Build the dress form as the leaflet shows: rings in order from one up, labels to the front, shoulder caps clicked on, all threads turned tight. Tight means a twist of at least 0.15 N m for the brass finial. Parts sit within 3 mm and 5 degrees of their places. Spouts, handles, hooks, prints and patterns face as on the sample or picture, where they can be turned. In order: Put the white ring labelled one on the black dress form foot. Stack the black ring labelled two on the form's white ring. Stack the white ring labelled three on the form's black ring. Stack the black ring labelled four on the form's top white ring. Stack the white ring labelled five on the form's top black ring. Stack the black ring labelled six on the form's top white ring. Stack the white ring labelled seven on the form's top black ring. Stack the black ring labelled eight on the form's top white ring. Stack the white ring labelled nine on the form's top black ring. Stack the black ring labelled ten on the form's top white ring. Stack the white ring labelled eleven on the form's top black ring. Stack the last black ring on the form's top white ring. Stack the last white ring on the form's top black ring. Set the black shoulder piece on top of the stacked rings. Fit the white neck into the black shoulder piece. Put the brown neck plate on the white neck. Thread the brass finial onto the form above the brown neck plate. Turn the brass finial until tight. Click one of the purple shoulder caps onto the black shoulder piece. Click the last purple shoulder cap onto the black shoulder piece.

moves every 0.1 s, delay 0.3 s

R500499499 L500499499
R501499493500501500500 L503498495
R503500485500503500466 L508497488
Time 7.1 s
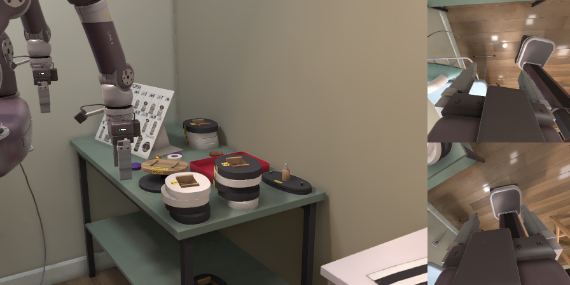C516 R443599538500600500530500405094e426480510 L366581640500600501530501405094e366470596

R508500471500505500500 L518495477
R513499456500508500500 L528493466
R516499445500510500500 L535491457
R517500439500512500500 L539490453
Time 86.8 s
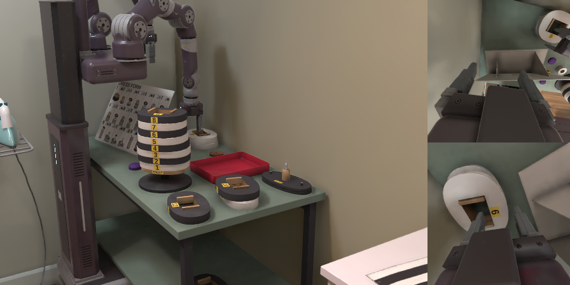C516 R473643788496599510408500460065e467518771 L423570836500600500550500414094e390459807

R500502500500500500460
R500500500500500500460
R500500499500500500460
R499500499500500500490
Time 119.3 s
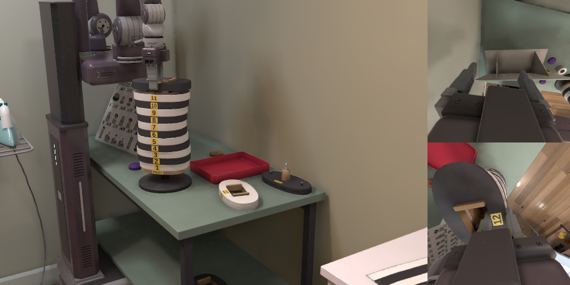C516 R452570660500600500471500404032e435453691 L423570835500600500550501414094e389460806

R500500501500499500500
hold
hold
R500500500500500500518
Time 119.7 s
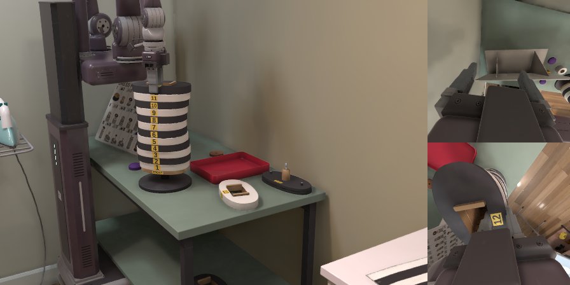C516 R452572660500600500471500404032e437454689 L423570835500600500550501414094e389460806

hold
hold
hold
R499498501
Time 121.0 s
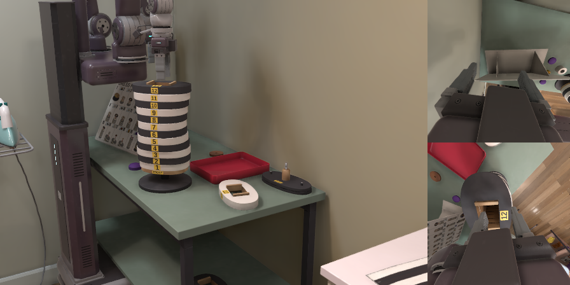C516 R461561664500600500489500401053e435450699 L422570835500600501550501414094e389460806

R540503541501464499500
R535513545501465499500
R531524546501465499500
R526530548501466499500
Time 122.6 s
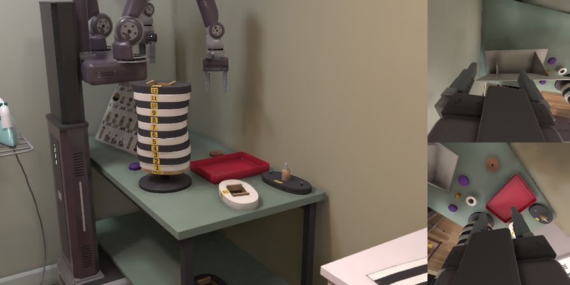C516 R501586725500600500600500494053e472466720 L423570836500600500550501414094e389460806

R499499500
hold
R498499499
hold
R498499499
hold
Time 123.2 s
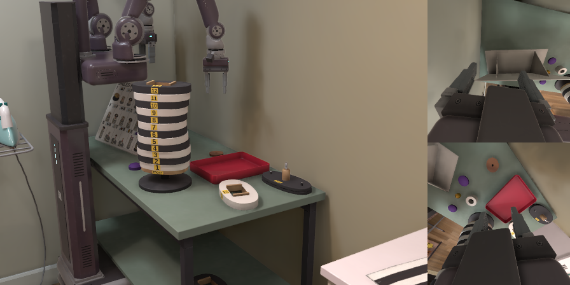C516 R501586725500600500600500494053e472466721 L423570836500600500550501414094e389460806

hold
hold
R499497500e502498500 L499498500
R499492500e503492500 L499492500
R499485499e502485500 L499485500e500486500
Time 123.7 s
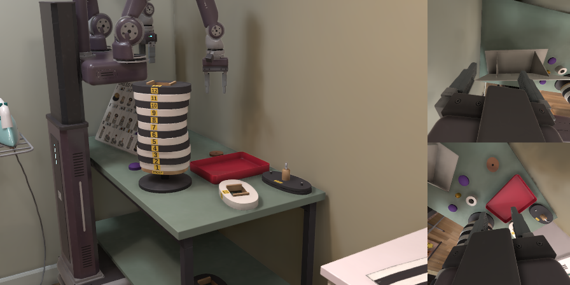C516 R501586725500600500600500494053e472466720 L423570835500600500550501414094e389460806

R499478499e501479500 L499479500e499480499
R499473500e499474500 L499473499e498476499
R499469500e496472500 L499469499e497473497
R499471500e497474499 L499471500e498475498
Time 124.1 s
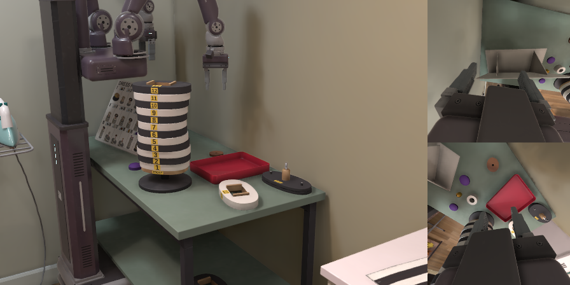C516 R501582725500600500600500494053e472463720 L423566836500600500550501414094e389456806

R499474500e499476500 L499475500e500476500
R499477500e501477500 L499477500e501477501
R500476500e501477500 L499476500e500476500
R500477499e501477500 L499477500e500477500
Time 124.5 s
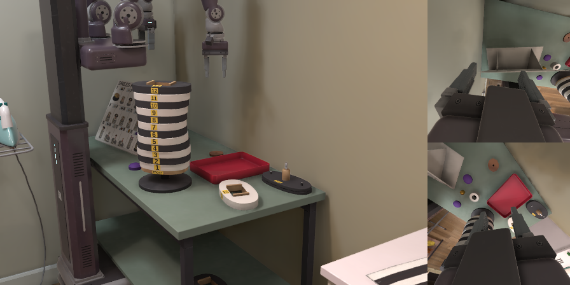C516 R501570725500600500600500494053e471451720 L423553836500600501550501414094e388446805

R499479499e502479500 L499479500e502478501
R498485500e505483500 L499485500e504481503
R499492500 L499492500e503489503
hold
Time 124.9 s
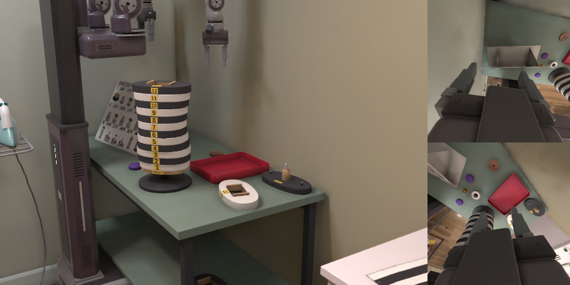C516 R501560725500600500600500494053e471441720 L423544836500600500550501414094e388436805

hold
hold
hold
hold
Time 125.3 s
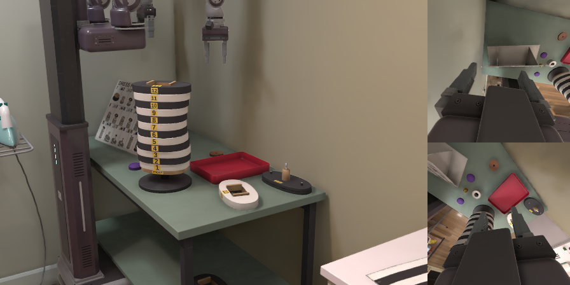C516 R501558725500600500600500494053e473437720 L423541836500600500550501414094e389431807

B500496500
B499487501
B498476502
L501498495 B497466503
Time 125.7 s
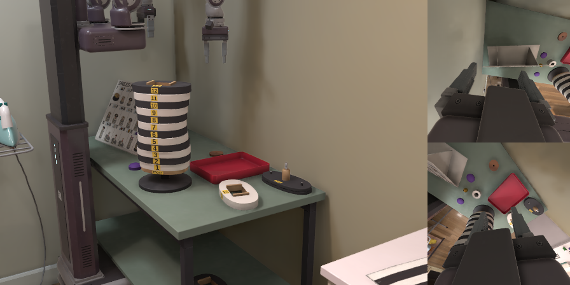C516 R501557725500600500600500494053e472437720 L423541836500600500550501414094e389431806

B497457504
B496448505
B496441505
B496436505
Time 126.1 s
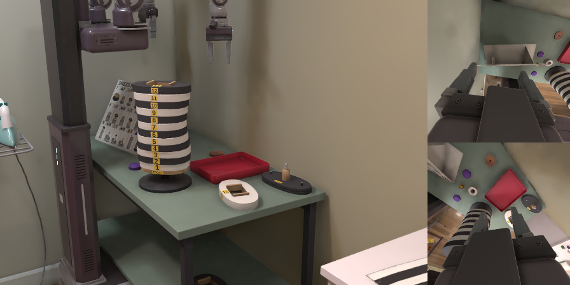C516 R506557716500600500600500494053e476437713 L427541827500600500551500414094e393431798

B496434506
B495433506
B495433506
B495435505
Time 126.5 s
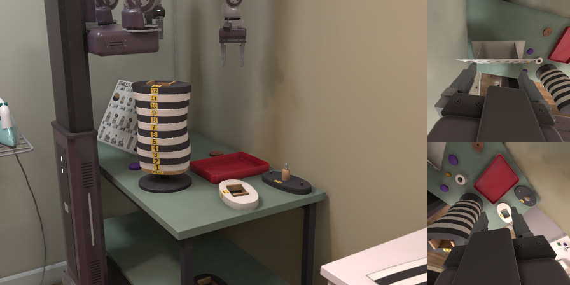C516 R518557695500600500600500496053e488437693 L437541804500600500552500415094e403431777

B496439505
B496445505
B496452504
B497461503
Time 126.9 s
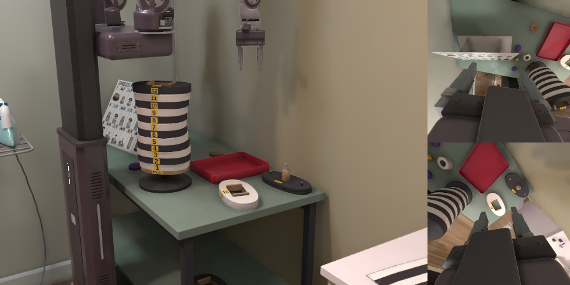C516 R531557671500600500600500498053e501437669 L449541779500600501554501416094e415431752

B498471503
B499482502
B499492501
B493497501
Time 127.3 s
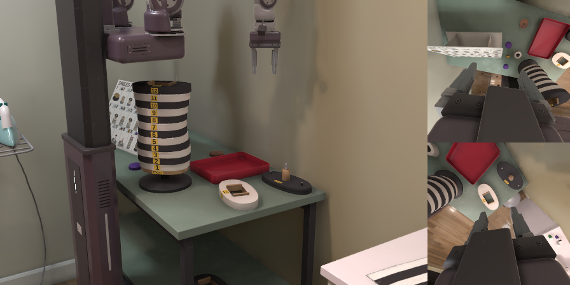C516 R541558656500600500600500499053e511437652 L457541762500600501555501416094e424431734

B480495502
B466491504
B454486506
B446483507
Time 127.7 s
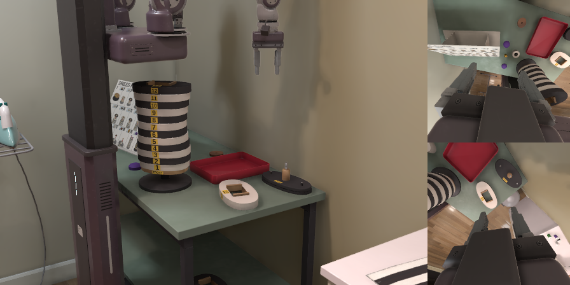C516 R541558654500600500600500499053e513437648 L457541760499600500555500417094e425431729

B442482508
B442483508
B446484507
B453486506
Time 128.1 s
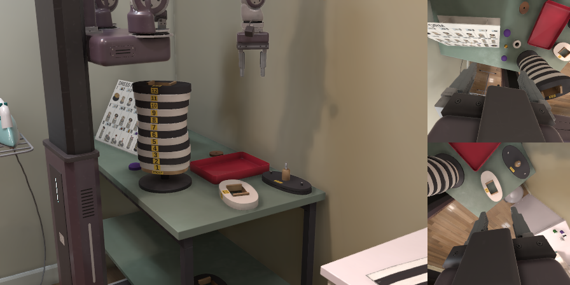C516 R527557638500600500600500501053e501436634 L441541743500600501556501417094e411431714

B464489505
B477493503
B490497501
hold
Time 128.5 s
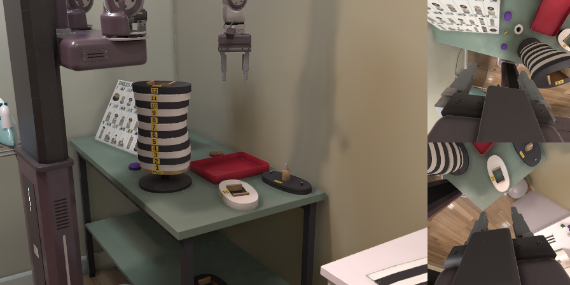C516 R513557623500600500600500503053e487437618 L425541726500600501558501419094e396431696

hold
hold
hold
hold
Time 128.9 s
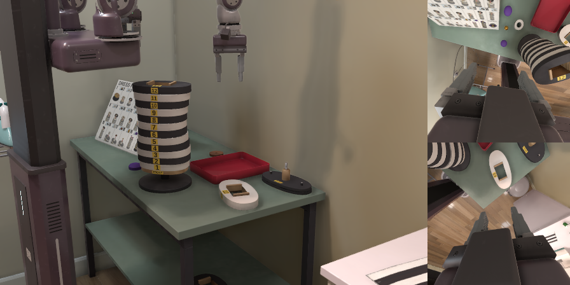C516 R511557620500600500600500503053e483437614 L423541723500600501558501419094e392431691

hold
hold
hold
hold
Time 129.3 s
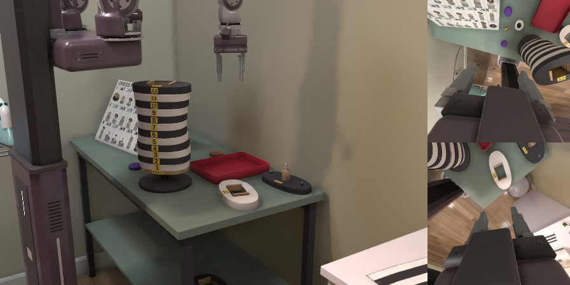C516 R511557620500600500600500503053e483437614 L423541723500600500558501419094e392431691

hold
R499501499 L499501499
R498507499e500508500 L498507499e500508500
R499515499e499516500 L498515499e499516499
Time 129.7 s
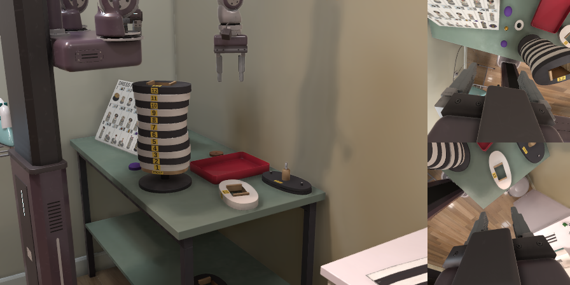C516 R511557621500600500600500503053e483437614 L423541724500600500558501419094e392431691

R499521500e500522500 L499522500e500522500
R500526500e503525501 L500526500e503524503
R499526500e503525501 L500526500e502524502
R499523500e501523500 L499523500e501523501
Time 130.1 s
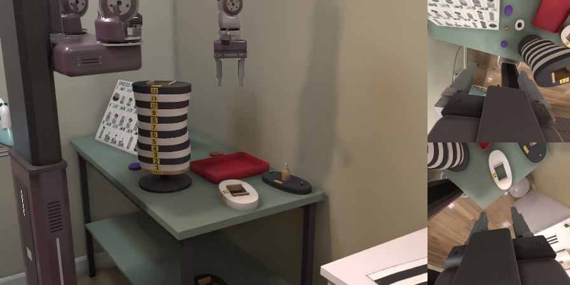C516 R511562620500600500600500503053e483440614 L423546723500600500558501419094e392434691

R499520500e499521500 L498520500e500521500
R499520500e499521500 L498520499e500521500
R499520499e499521500 L499521499e499522499
R499521499e500522500 L499522500e500523500
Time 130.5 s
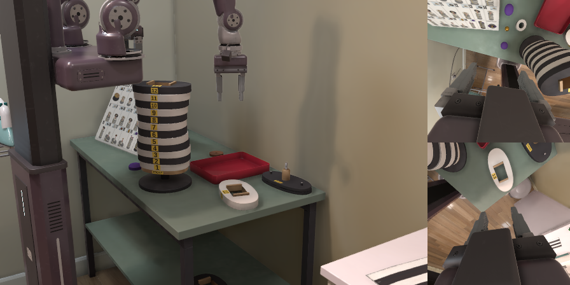C516 R511573621500600500600500503053e484451614 L423557724500600500558501419094e393444692

R499520500e499521500 L499521500e499522499
R499516500e496518499 L499516500e497520497
R499509500e495512499 L499509499e496513496
L499502499
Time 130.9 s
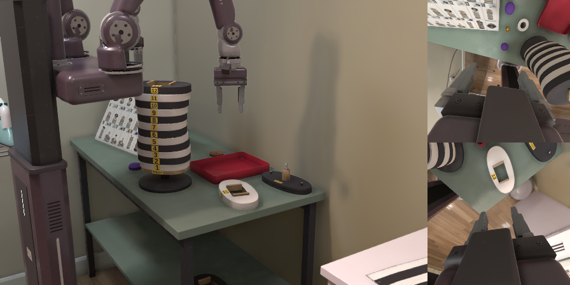C516 R511582620500600500600500503053e484460614 L423566724500600500558501419094e393453692

hold
hold
hold
hold
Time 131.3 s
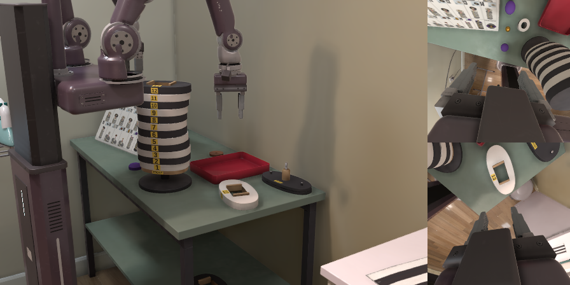C516 R511585621500600500600500503053e483465614 L423569723500600500558501419094e392459691

R502507502500499500500 L499500500
R504516504500498500500
R508529509500497500500
R512540513500496500500
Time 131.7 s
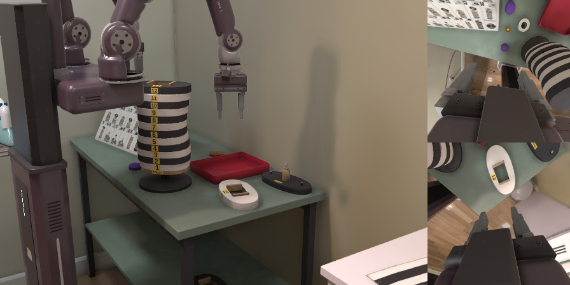C516 R511586621500600500600500503053e483465614 L423569723500600500558501419094e392459691

R514549515500495500500
R516552516500494499500
R516554517501494499500
R515554517501494499500
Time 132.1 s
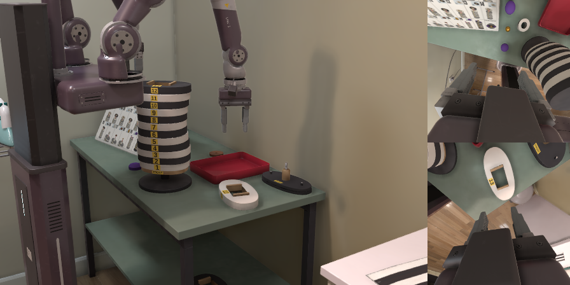C516 R516600625499600499600501508053e492475618 L423569723500600500558501419094e392459691

R515553516500494499500
R515551516500494499500
R513545514501495499500
R511538512501496498500
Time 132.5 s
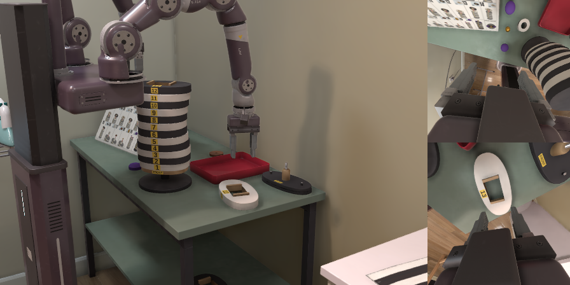C516 R522623632499600500599501517053e503496624 L423569723500600500558501419094e392459691

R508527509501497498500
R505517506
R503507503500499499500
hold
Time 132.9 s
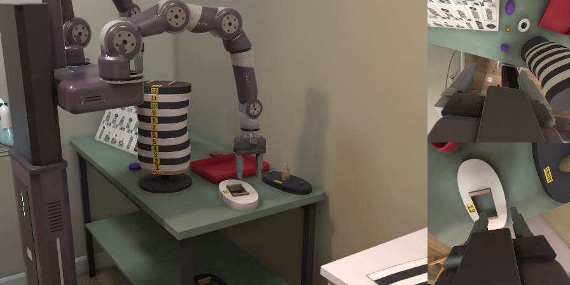C516 R528641638499600500597501524053e507516629 L423569724500600500558501419094e392459691

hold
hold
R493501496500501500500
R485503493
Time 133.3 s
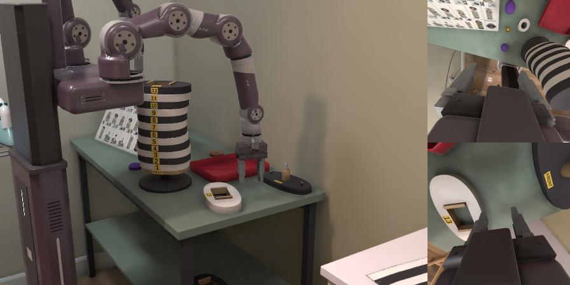C516 R529644639500600500597500525053e508521630 L423569723500600500558501419094e392459691

R475505488501502500500
R469507485501504500500
R473514486
R481519491500502500500
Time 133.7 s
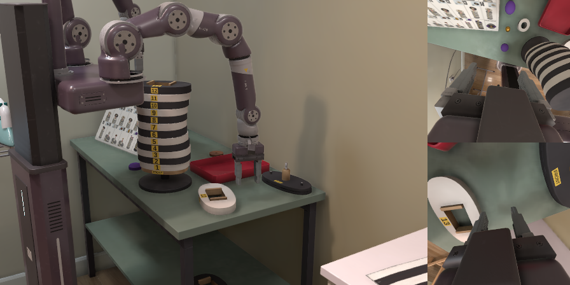C516 R525645637500600500597500524053e507521630 L423569724500600500558501419094e392459691

R491519496
R496515498
R497515499
R497516499500500499460
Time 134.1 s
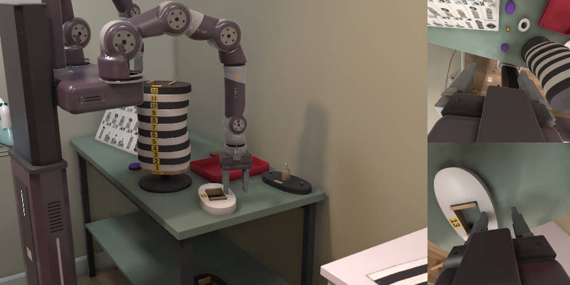C516 R516651632500600500598500520053e507524628 L423569723500600500558501419094e392459691

R497516499500500499460
R501501500500500500500
R507501500500500499530
R501501499
